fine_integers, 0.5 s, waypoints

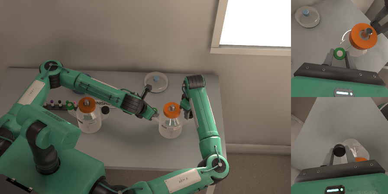R 692 -259 133, 0 0 -100, -97 25 0, 35. L 624 -107 133, 57 -22 -79, -36 -93 0, 36. Base. Camera -417 -600 1641, 56 29 -77, 47 -88 1
69197,-25922,13332,19264,-24801,38,3513,62391,-10714,13255,28138,-5304,9710,3550,0,0,0

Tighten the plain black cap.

69218,-25967,13294,16679,-26528,90,75,62323,-10717,13250,28172,-5277,9707,3252,-4,1,2
